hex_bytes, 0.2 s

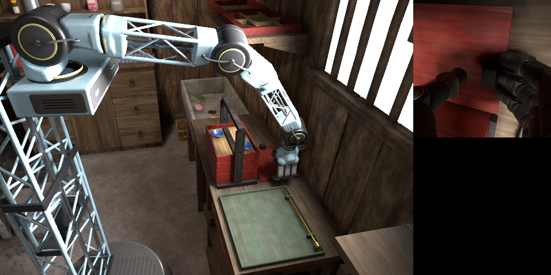R 329 889 1050, -5 96 27, 18 28 -94, 44, tips 0 -35 176, 30 32 178, 0 33 178, -30 33 178. Base. Camera 937, -1 56 83, 100 1 0

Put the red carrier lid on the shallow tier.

80684E7E8800800800B87800800800800800800800800800800800800800800800
